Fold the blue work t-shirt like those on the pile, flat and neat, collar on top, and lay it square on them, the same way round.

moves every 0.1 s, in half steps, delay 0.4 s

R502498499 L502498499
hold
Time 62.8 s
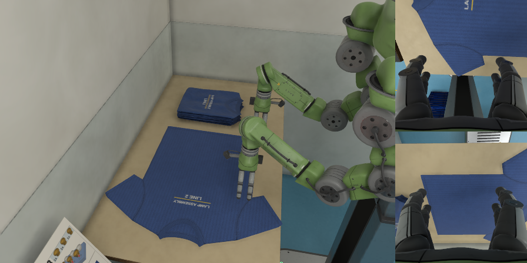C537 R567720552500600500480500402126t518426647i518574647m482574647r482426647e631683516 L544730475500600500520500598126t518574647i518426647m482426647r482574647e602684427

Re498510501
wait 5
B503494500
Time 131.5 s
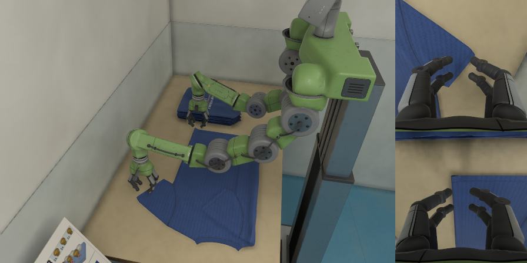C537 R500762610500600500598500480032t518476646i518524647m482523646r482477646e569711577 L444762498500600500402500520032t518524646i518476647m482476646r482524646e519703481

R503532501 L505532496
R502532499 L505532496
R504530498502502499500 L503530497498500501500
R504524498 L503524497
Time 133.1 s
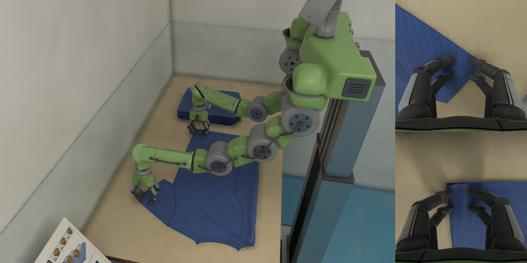C537 R502776610500600500598500479027t518479646i518522646m482521646r482478646e571716577 L445776497499600500402499520026t518521646i518479646m482478646r482522646e520705480

R508502499t500504500i500496500m500497500r500504500 L510504498t500495500i500504500m500504500r500496500
R509502496i500496501m500497501r500504501 L510504498t500495500i500504500r500496500
R507502497t500504501i500496501m500497501r500504501 L510504498t500495500i500504501m500503501r500496501
Rt500504500i500496500m500497501r500505500 Lt500495500i500504501m500503501r500496501
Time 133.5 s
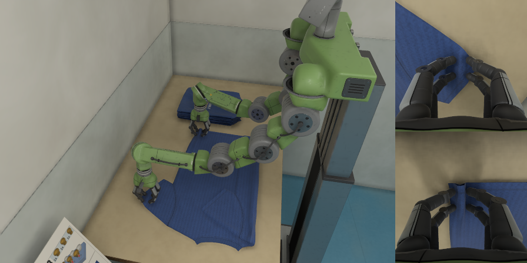C537 R503776610500600500598500479018t518483646i518517646m482517646r482482646e572716576 L446776496499600500402499520016t518515646i518484646m482483646r482518646e522707480

R506504498t500504500i500494499m500496500r500506499 Lt500495500i500504501m500503501r500496501
Rt500505500i500494500m500495500r500506500 Lt500495500i500505500m500504500r500495500
Rt500505500m500495500r500506500 Lt500495500i500506500m500505500r500494500
R502504499t500505500i500494500m500495500r500506500 Lt500494500i500507500m500505500r500494500
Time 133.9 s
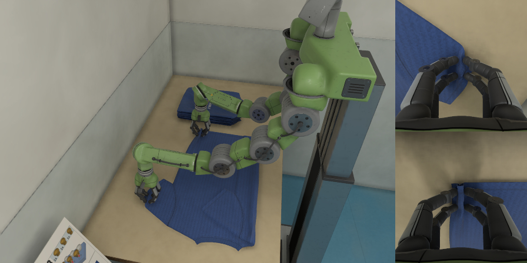C537 R504776610500600501598500479010t518487647i518513647m482513646r482486647e573717576 L447776496499600500402499520006t518510647i518488646m482487646r482514646e523708479

Rt500506499i500493499m500494499r500507499 L504506498t500494499i500502499m500505500r500494500
Rt500507499i500498499m500494499r500508499 Lt500498499m500506500r500494500
Rt500503499m500493499r500503499 Lt500498498m500507499r500492499
Rt500508496i500488495m500490496r500512495 Lt500495498i500505498m500504498r500496498
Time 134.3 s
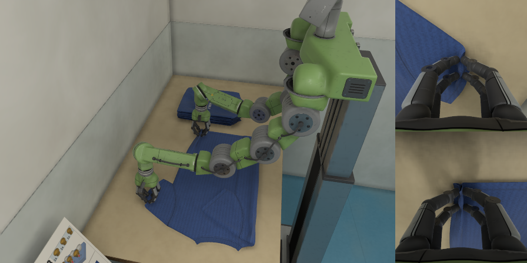C537 R504776610500600501598500479002t518491647i518510648m482510647r482490648e573717576 L448776496499600500402499520000t518506648i518490648m482491647r482509647e523708480

Rt500518490i500472486m500475486r500526485 Lt500486493i500519491m500518490r500482490
Rt500527484i500461476m500464476r500538475 Lt500476487i500532482m500531480r500469480
R504502498t500529482i500459472m500461473r500541472 L506502499t500471481i500541473m500539473r500461472
R506498498r500540472 L510494498
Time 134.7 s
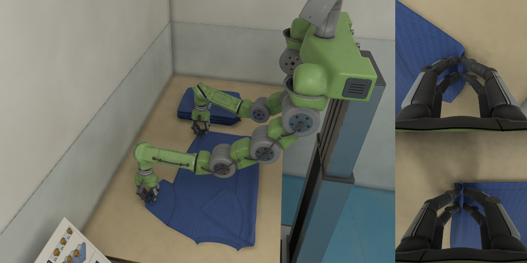C537 R504776610500600500598500479002t518493648i518510648m482509648r482491648e573717576 L447775496499600500402499520000t518505648i518489648m482491648r482508649e523708479

R506494498 L512484497
R506490498 L512476497
R506486499 L516470497
R506486499 L522468495
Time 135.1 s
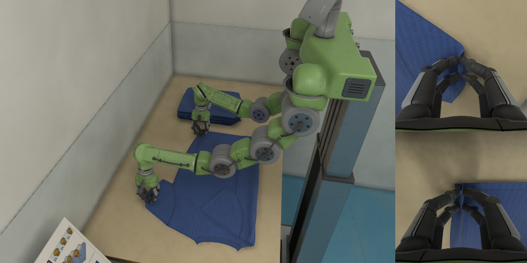C537 R504776610500600500598500479000t518493647i518509647m482508647r482492648e574717576 L448775496500600500402500520000t518504647i518489647m482491647r482507647e524708479

R506490499 L522466495
R506492499 L522468495
R506492498 L524470496
R507492497 L528470495
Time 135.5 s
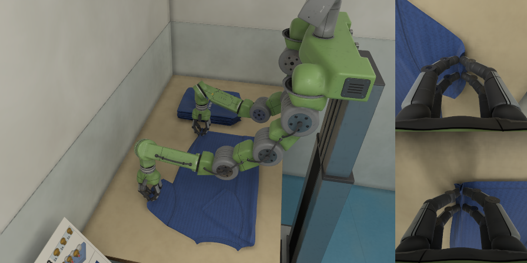C537 R505774610500600500598500480000t518494647i518509647m482508647r482492648e574716575 L451770495499600500402499520000t518504647i518489647m482491647r482507647e526710479

R510492498 L528470495
R510492498 L525472493
L518482497
hold
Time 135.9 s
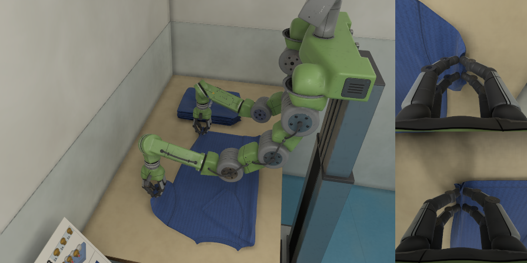C537 R506772609500600500598500480000t518494647i518509647m482508647r482492648e575716575 L456763494499600500402499520000t518504647i518489647m482491647r482507647e532712478

hold
hold
hold
hold
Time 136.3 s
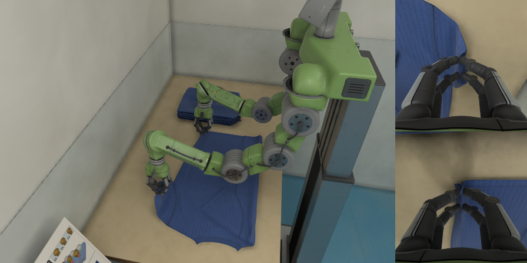C537 R507771609500600500598500479000t518494647i518509647m482508647r482492648e576716575 L460759493499600500402499520000t518504647i518489647m482491647r482507647e534712477

hold
L506494498
R504496500 L510488498
R506494499 L515482496
R506494498 L522478495
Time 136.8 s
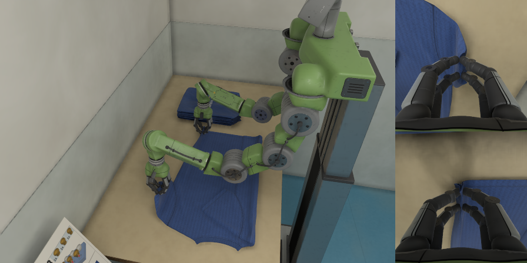C537 R507771609500600500598500480000t518494647i518509647m482508647r482492648e576716575 L460759494500600500402500520000t518504647i518489647m482491647r482507647e534712477

R507492497 L528474495
R510490498 L533470495
R510492498 L534470494
R510492498 L534470492
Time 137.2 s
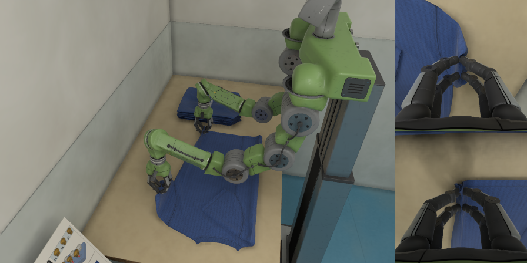C537 R508770609500600500598500480000t518494647i518509647m482508647r482492648e576716575 L461757493499600500402499520000t518504647i518489647m482491647r482507647e535712477

R510492498 L532472493
R512492497 L534474492
R512492497 L536474493
R512490497 L538472492
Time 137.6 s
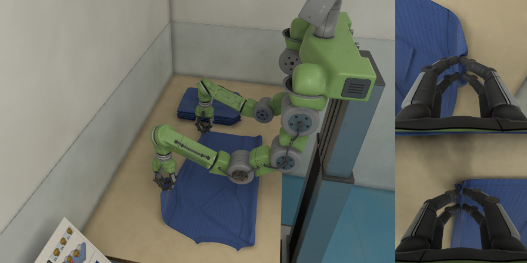C537 R509769609500600500598500480000t518494647i518509647m482508647r482492648e578716574 L469750492499600500402499520000t518504647i518489647m482491647r482507647e542711476

R512492497 L538470492
R513492499 L538472492
R513492499 L538474492
R514492496 L538476492
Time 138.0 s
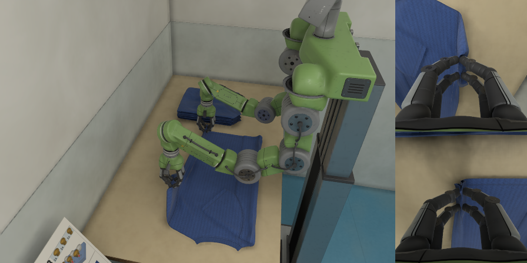C537 R511767608500600500598500480000t518494647i518509647m482508647r482492648e579715573 L475745490499600500402499520000t518504647i518489647m482491647r482507647e546710475

R514494496 L540482492
R514496496 L540486492
R514498496 L540494492
R512498497 L540500492
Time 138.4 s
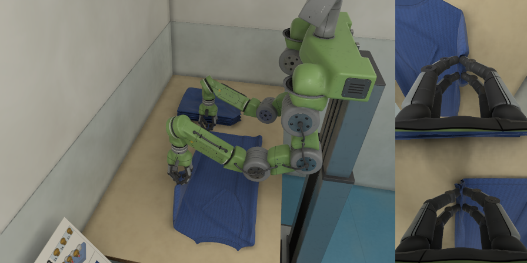C537 R514766608500600500598500480000t518494647i518509647m482508647r482492648e582715572 L484738489499600500402499520000t518504647i518489647m482491647r482507647e556704472

R512500497e504502498 L542506491e545484489
R514502498 L543512493e548488490
R514502498 L543516493
R514504496 L542520491
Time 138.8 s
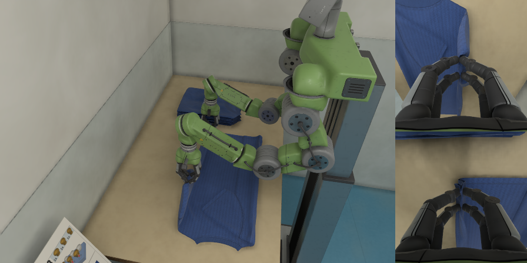C537 R516765607500600500598500480000t518494647i518509647m482508647r482492648e584715571 L493736487499600500402499520000t518504647i518489647m482491647r482507647e564702471

R512504497 L542520491
R512504497 L540522492
R512504497 L538522492
R512504497 L536522493
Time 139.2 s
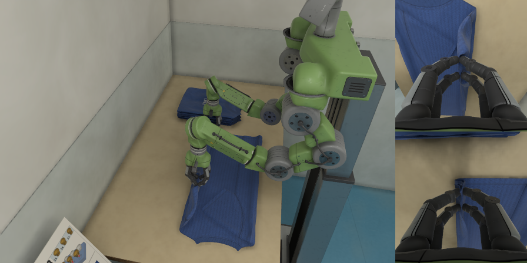C537 R519766607500600500598500480000t518494647i518509647m482508647r482492648e586716570 L502739485499600500402499520000t518504647i518489647m482491647r482507647e574702468

R510504498 L536524493
R510504498 L535526491
R510504498 L534528492
R512504497 L532528493
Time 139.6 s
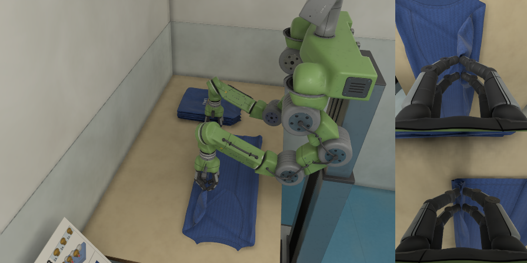C537 R521767606500600500598500480000t518494647i518509647m482508647r482492648e588717569 L510744483499600500402499520000t518504647i518489647m482491647r482507647e583705466

R510506498 L533530495
R508506499 L530532494
R508504499 L525530493
R508504499 L522526495
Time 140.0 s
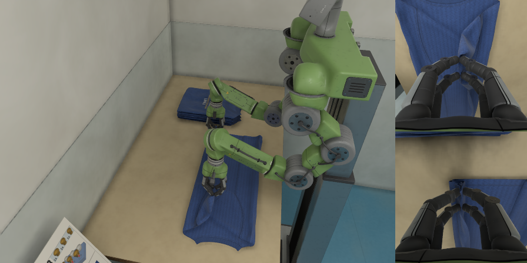C537 R523768606500600500598500480000t518494647i518509647m482508647r482492648e590717568 L517750482499600500402499520000t518504647i518489647m482491647r482507647e590709464

L516520497
R504502498 L512514497
hold
hold
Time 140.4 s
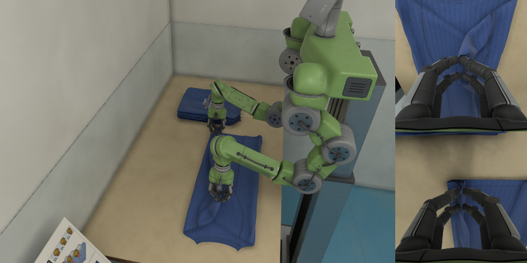C537 R525769606500600500598500480000t518494647i518509647m482508647r482492648e591717568 L522756481499600500402500520000t518504647i518489647m482491647r482507647e595711463

hold
hold
hold
hold
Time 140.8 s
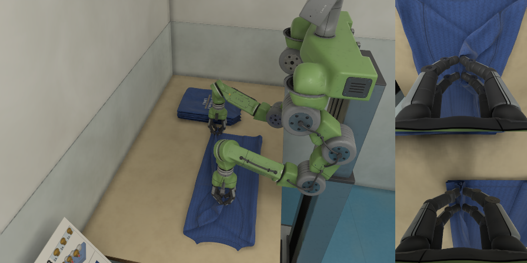C537 R525770605500600500598500479000t518494647i518509647m482508647r482492648e592718567 L525759480500600500402500520000t518504647i518489647m482491647r482507647e598712462

L503500501
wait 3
L504502498
R502500499 L507506497
R504502498 L511510495
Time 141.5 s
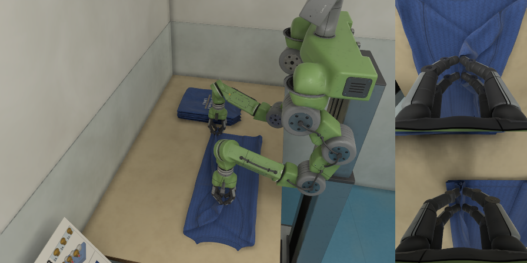C537 R525770605500600500598500480000t518494647i518509647m482508647r482492648e591718567 L525759480500600500402500520000t518504647i518489647m482491647r482507647e598712462

R506502499 L513514494
R506504499 L515518496
R506504499 L519520494
R508504499 L519522494
R508504499 L518522492
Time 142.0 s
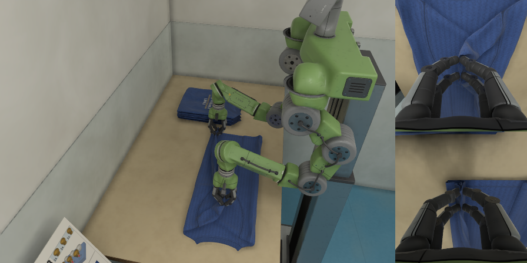C537 R526770605500600500598500480000t518494647i518509647m482508647r482492648e592718567 L526760480500600500402500520000t518504647i518489647m482491647r482507647e600712462

R508506499 L519520494e521508498
R508506499e507498497 L519520494e521512498
R507504497 L517518495e518510497
R506502498e504496498 L513516494e514506498
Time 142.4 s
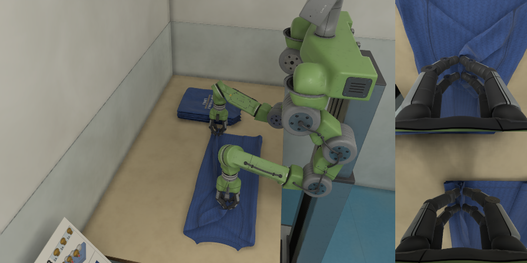C537 R527771605500600500598500480000t518494647i518509647m482508647r482492648e593718567 L530766478500600500402500520000t518504647i518489647m482491647r482507647e605713461

R506504498e502496499 L511512495e511506500
Re506500498 L507508497e504500500
R503500501e502500499 L504504498e504500500
Re502502499 Le502498499
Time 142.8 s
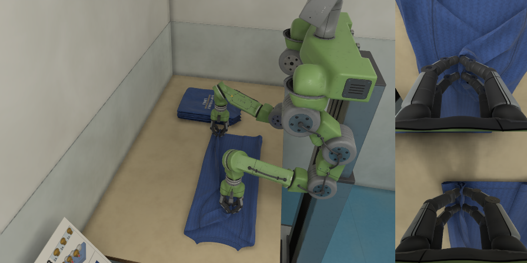C537 R528772605500600500598500480000t518494647i518509647m482508647r482492648e594718566 L534770477499600500402500520000t518504647i518489647m482491647r482507647e609715460

hold
hold
hold
hold
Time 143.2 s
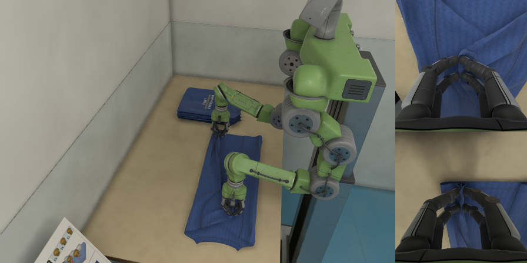C537 R529773605500600500598500480000t518494647i518509647m482508647r482492648e595718566 L535771477500600500402500520000t518504647i518489647m482491647r482507647e610715460

R504500498t500524485i500463476m500466477r500536476 L504500500t500476484i500536477m500534477r500466477
R506498498t500507494i500483490m500486490r500516490 L506498499t500494493i500517490m500515490r500486490
R508498499t500486499i500509498m500511498r500490498 L508498499t500516499i500492498m500490498r500511498
R508498499t500479500i500519500m500520500r500480500 L507498497t500522500i500483500m500481500r500520500
R506498498t500478500i500523500m500522500r500477500 L506498498t500524501i500478501m500477501r500523501
R506498498t500487500i500516501m500517501 L506498499t500514501i500485502m500484502r500517502
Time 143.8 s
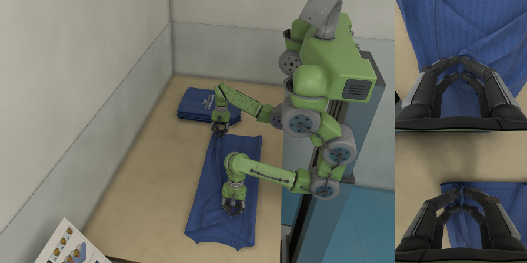C537 R529773605500600500598500480000t518493647i518509647m482508647r482492648e595718565 L535771477500600500402500520000t518504647i518489647m482491647r482507647e610715460

R508498499t500497500i500506500m500506500r500493500 L506498499t500504500i500494500m500494500r500506500
R508498499r500499500 L508498499
R506498498m500498500 L507498497m500501500r500499500
R506498498i500499500r500502500 L506498498
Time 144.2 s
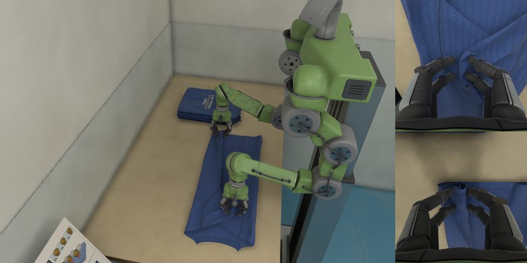C537 R531772604500600500598500480037t518472646i518526646m482526646r482474647e596718565 L536771476499600500402500520036t518527647i518475646m482474646r482526646e612714460

R506498499 L506498499
R506498499r500501500 L506498499
hold
hold
